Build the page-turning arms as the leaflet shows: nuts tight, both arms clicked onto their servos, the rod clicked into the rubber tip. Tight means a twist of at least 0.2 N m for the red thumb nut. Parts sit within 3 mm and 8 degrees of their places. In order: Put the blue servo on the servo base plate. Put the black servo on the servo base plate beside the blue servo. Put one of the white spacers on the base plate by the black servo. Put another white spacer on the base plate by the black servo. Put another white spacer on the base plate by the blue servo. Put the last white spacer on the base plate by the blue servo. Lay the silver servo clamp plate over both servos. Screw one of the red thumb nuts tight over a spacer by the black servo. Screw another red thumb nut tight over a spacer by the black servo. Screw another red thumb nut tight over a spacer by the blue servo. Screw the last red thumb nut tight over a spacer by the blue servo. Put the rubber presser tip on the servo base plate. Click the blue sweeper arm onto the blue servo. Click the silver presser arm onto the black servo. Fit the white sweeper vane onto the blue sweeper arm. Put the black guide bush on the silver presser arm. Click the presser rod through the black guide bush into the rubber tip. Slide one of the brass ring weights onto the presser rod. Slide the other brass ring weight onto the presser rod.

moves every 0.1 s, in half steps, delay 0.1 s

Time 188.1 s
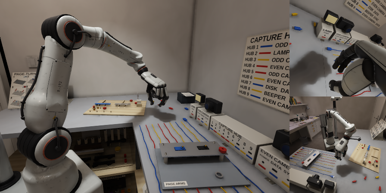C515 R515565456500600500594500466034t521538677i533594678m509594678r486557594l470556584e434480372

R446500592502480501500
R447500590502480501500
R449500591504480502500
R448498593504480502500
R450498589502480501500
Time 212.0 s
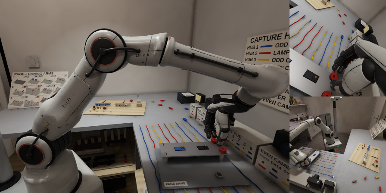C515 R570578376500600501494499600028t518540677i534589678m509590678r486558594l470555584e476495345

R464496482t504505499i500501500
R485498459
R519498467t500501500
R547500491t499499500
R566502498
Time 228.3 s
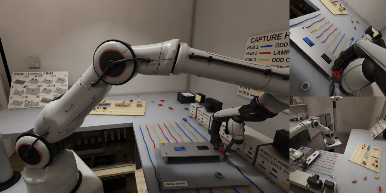C515 R571578359499600500479500598014t522550675i533584677m509587677r486559581l469559573e481500340

R500500500501524498500
Rt506526490i498492497m499484494r500502499
hold
Rt506522492i498493498m499487495
R500498500t502509497i499497499m499494498r500499500
R500494500t500499500i500500499m500501500
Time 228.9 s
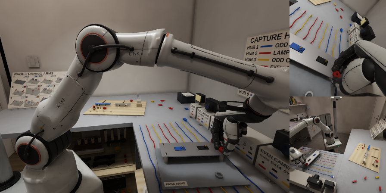C515 R570578359499600500503500600014t519550675i533583676m509588677r486561579l469560572e474494339

R502492501t500499500i500501500
Rt500499500i500501500m500501500
Rt500499500i500502500m500502500
Rt500497500i500503500m500504500
R497498501t500497500m500502500
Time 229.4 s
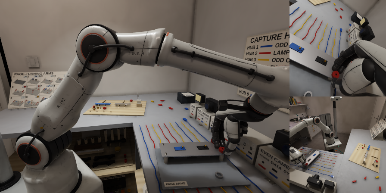C515 R571578359499600500504500600021t518547675i534587677m509591677r486560579l469560572e474494339

Ri500502500m500499500
Rt501497500m500499500r500499502l500499502
R497492501t502496501i500503501m500501501r500496505l501496504
R497472501t502496501i500504501r500498509l500498506
R491452504t502497501r500499506l501499504
R471446521i500502501m500501500r500500503l501499507
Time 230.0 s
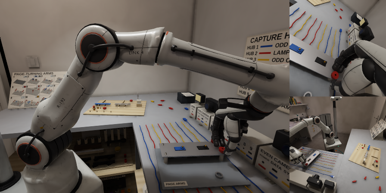C515 R571575360499600500504500600030t520541676i534591677m509593678r486557585l469556576e474493339

R451456542r500500503
R434472558498502499500t500499500i500501500l501499504
R424486565r500500503l500500502
R417494570r499500503
R416498572502500501500
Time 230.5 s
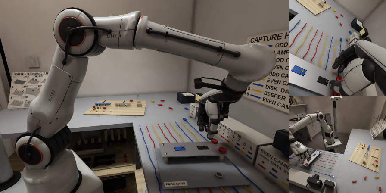C515 R557566371500600499505501600033t521539676i534594678m509594678r486557591l470555584e459484344

R415500573502502501500r500500502
R415502573l501500500
R416502572
R416500572
R418500573502502501500
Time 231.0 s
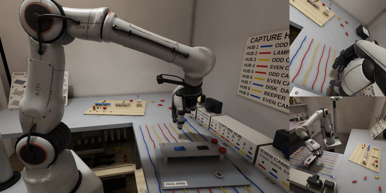C515 R534566391501600499506501600034t521539676i534594678m509594678r486557594l470555584e437477349

R419500575
R422502577
R426502579502502501500
R430502583
R433500587
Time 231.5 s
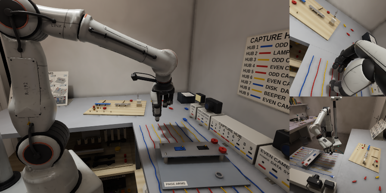C515 R512567412501600499508501600034t521539676i534594678m509594678r486557594l470555584e421475347

R437500587
R441500589504502502500
R445502593
R449502595
R454502598503502499500
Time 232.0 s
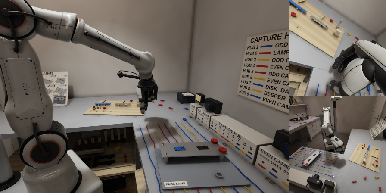C515 R495568437500600499509501600034t521539676i534594678m509594678r486557594l470555584e417475345

R458500600
R461500602
R463500602
R469500605504502500500
R474500608
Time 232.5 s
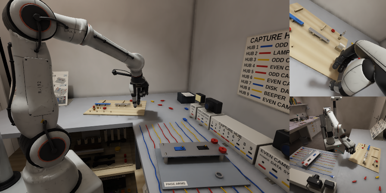C515 R483569465500600498510502599034t521539676i534594678m509594678r486557594l470555584e424475353

R477502607
R478502608504502500500
R480500609
R483500608503502499500
R482500610
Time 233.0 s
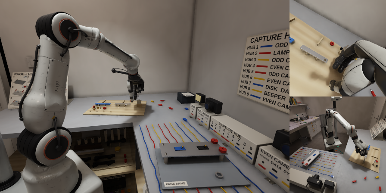C515 R476569494500600498512502599034t521539676i534594678m509594678r486557594l470555584e432479372

R481502607
R483504604505502498500
R484506597
R485512587504502500500
R488520577
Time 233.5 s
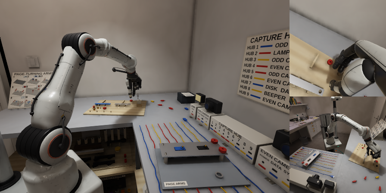C515 R470571523500600498513502599034t521539676i534594678m509594678r486557594l470555584e437490394

R493532557
R497534537
R500520518
R503506504
hold
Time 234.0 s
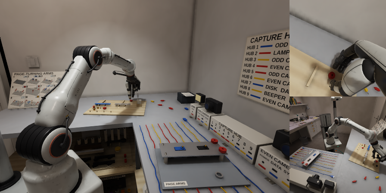C515 R467578537500600499513501599034t521539676i534594678m509594678r486557594l470555584e438499405

hold
hold
hold
R502498496
R503496495
hold
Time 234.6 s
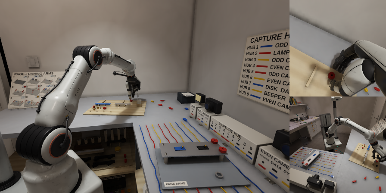C515 R468578537500600500513500599034t521539676i534594678m509594678r486557594l470555584e438499405

R501498498
hold
hold
R499512502
R496528507
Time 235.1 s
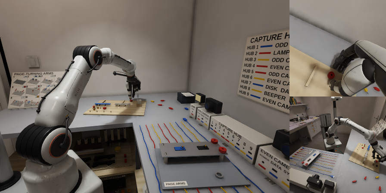C515 R468578537500600500513500599034t521539676i534594678m509594678r486557594l470555584e438499405

R495536504
R498528499
R500514496
R501504498
R501498498
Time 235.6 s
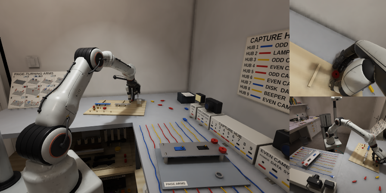C515 R467586538500600500513500599034t521539676i534594678m509594678r486557594l470555584e438501407

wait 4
R499496497
hold
hold
hold
Rt500504500i500496500m500495500
hold
Rt500504500i500496500m500495500
Rt500503500i500495500m500495500
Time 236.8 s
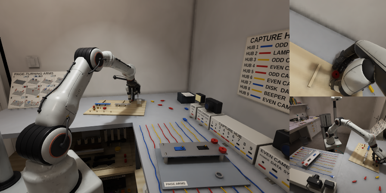C515 R467586538500600500513500599027t521542676i534591678m509590678r486557594l470555584e438501407

Rt500503500m500495500
Rt500503500i500495500m500495500
Rt500504500i500495500m500495500
Rt500499500i500495500m499500500
Rt500503499i499499499m499498499
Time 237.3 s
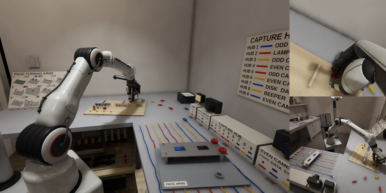C515 R467586538500600500513500599018t521545677i534584678m509584679r486557594l470555584e438501407

Rt501509498i499498499m500496498r500501497l500501497
Rt501510498r500500496l501500496
Ri499497499r500500496l501501496
Ri499495499m500495498r500500496l501501496
Rt500509498r500500496
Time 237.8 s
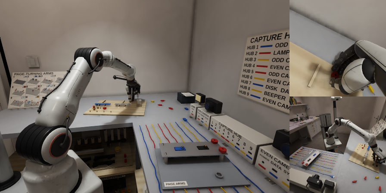C515 R467586538500600500513500599016t522547677i534584678m509583678r486557590l470556581e438501407

Rr500501496l500501497
Rr499501496l500501497
hold
R500484496t501509497r500501496l500501497
R501458494500502500500
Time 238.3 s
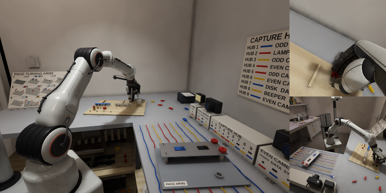C515 R467586538500600500513500599016t521546677i534584678m509583678r486558584l470558576e438501407

R505434487501506498500t501510497i499495498m499494498r500501497l500501497
R507424474500510500500r499502498
R509430455500518500500t501511497
R516442434498526499500t501512497i499494498m500494497r499502499
R520458418498532499500
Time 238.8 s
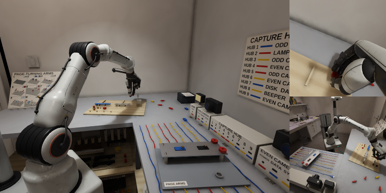C515 R469569531500600501524499597015t522547676i534584678m509583678r486560579l469559572e435491396

R523474411498536499500
R524490409497538501500
R524498409496538500500
R522500408496538498500
R522498408496538498500
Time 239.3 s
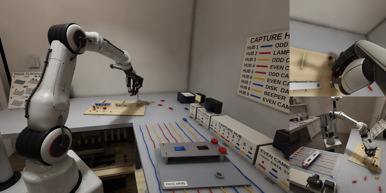C515 R475564510499600501553499585015t522547676i534584678m509583678r485561579l469559572e431482381

R522498408496536498500
R522500408496536500500
R522500408496538500500
R522500408496538498500
R523500411496536498500
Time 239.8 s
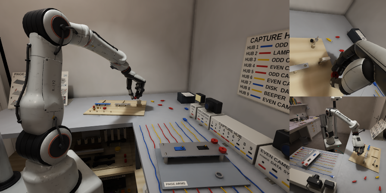C515 R481564485499600502579500561015t522547676i534584678m509583678r485561579l469559572e426477364

R523500411496538500500
R522500408496538500500
R522500408496538500500
R524500409496538500500
R524502409496538500500
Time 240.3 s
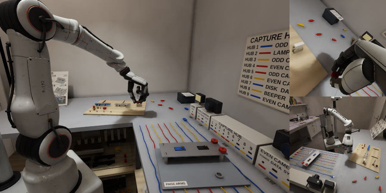C515 R488564461500600502595500530015t522547676i534584678m509583678r485561579l469559572e421475351

R521502410496538500500
R522500408496538500500
R524500409496538500500
R523500411496538500500
R523502411496536500500
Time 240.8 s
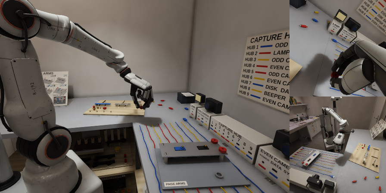C515 R495564437500600502600500494015t522547676i534584678m509583678r485561579l469559572e417475342

R523500411497536501500
R523500411497538501500
R523500411496538500500
R523502411496538500500
R523500411496538498500
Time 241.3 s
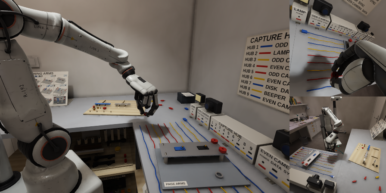C515 R501564412500600502592501460015t522547676i534584678m509583678r485561579l469559572e412476336

R521500410496538500500
R521500410496538500500
R523500411496540500500
R522502413497538501500
R524502413497538501500
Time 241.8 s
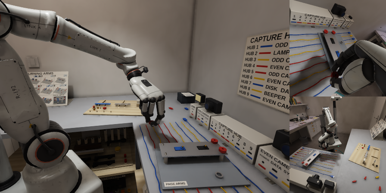C515 R507564388500600501572501430015t522547676i534584678m509583678r485561579l469559572e408476336

R523502411496538500500
R521508414496536500500
R521514419496534498500
R519524431496530498500
R514536451496522500500
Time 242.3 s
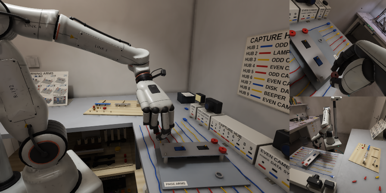C515 R514566365500600502544501410015t522547676i534584678m509583678r485561579l469559572e408476340

R508534471496514500500
R502518487
hold
hold
hold
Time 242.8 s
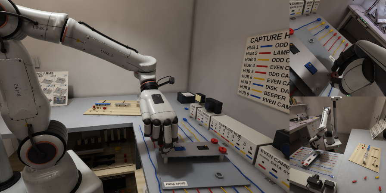C515 R516572357500600500534500406015t522547676i534584678m509583678r485561579l469559572e411475343

hold
hold
R499502502
hold
Rt500512497m500494498
hold
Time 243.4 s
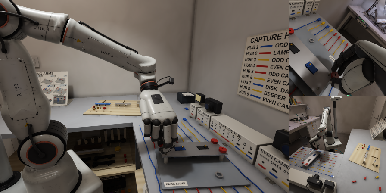C515 R516572358500600500534500406015t522547676i534584678m509583678r485561579l469559572e412475343

hold
R506504501501500498500
R511508501502500496500
R512510499502500496500
R510510498502500496500
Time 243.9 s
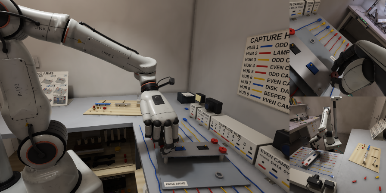C515 R517573358502600500534500406015t521547676i534584678m509583678r485561579l469559572e412475343

R505508498
R502506496
R500504496
R500504496
R498506499
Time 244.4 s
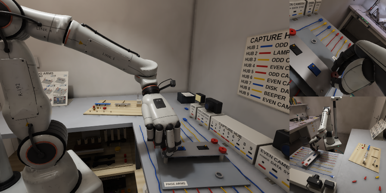C515 R518576357503600501534500406015t521547676i534584678m509583678r485561579l469559572e413475344

R500508500
hold
R498504499
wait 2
R498504499500516500500
R500504500500530500500
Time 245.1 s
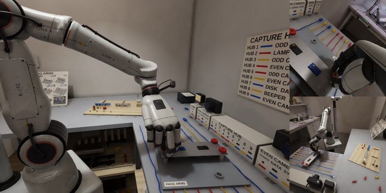C515 R519576357503600501534500406015t521546677i534583678m509582678r485561579l469559572e413475344

R500504500499536502500
R500504500499534502500
R500504500500522500500
hold
hold
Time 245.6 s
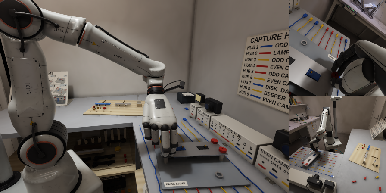C515 R519576357504600500507500400015t521547676i534583678m509582678r485561579l469559572e422475348

R500504500499500502500t501509498i499496499m499496499
Rt500503499i500499499m500499499
R498504499t500499500i500501500m500501500
Rt500499500i500501500
Rt500498500i500502500m500502500
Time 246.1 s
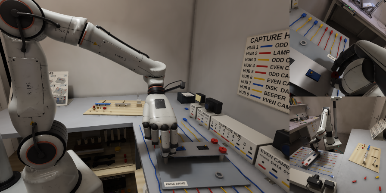C515 R519577357504600500507500400017t520545677i534584678m509583678r485561579l469559572e422475348

Rt500498500i500502500m500503500
Rt500496500i500504500m500504500
Rt500498500
Rt501500500i500503500m500504500r500499502l500499502
Rr501497509l500497508
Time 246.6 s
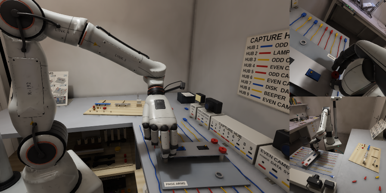C515 R519577357503600500507500400026t520541677i534589678m509587678r485561579l469559572e422475348

R503498499r501499507l500498505
R516498499r501499503l501497505
R529500504r499500503l502498504
R531500514l502498504
R519498523i499500500r499500503l501500503
